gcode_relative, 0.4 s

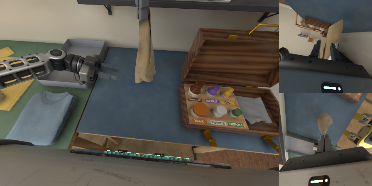R 422 27 362, 1 0 -100, -84 -54 0, 2. L 407 134 147, 5 -95 -32, 100 6 -1, 33. Base. Head 5 58. Camera 109 6 486, 53 5 -85, 9 -100 0

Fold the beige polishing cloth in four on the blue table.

T1 G91 G1 X1.0 Y0.1 Z-0.5 A0.0 B0.0 C0.0 S0.0
